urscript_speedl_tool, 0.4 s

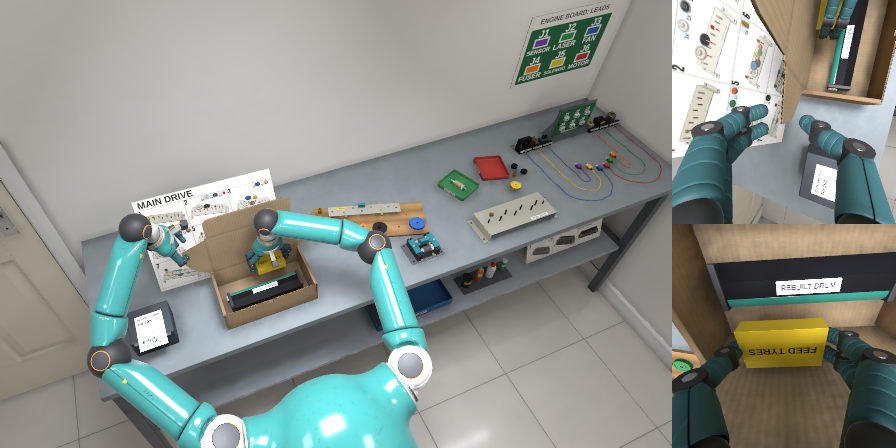R -195 1250 923, -8 98 16, -92 -1 -39, 83, tips 0 -52 146, 12 48 146, -12 48 146. L -418 1105 854, 18 89 43, 48 30 -82, 34, tips 0 26 146, 12 -25 146, -12 -25 146. Base. Camera 1345, 1 76 65, 100 -1 0

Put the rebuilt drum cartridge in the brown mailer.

speedl(in_tool([0.009, 0.001, 0.110, 0.00, 0.00, 0.00]), a=5) # right
rq_move(117) # right
set_thumb([0.000, 0.000, 0.000]) # right
set_index([0.000, 0.000, 0.000]) # right
set_middle([0.000, 0.000, 0.000]) # right
speedl(in_tool([0.000, 0.000, 0.000, 0.00, 0.00, 0.00]), a=5) # left
rq_move(187) # left
set_thumb([0.000, 0.000, 0.000]) # left
set_index([0.000, 0.000, 0.000]) # left
set_middle([0.000, 0.000, 0.000]) # left
set_base([0.000, 0.000, 0.000])
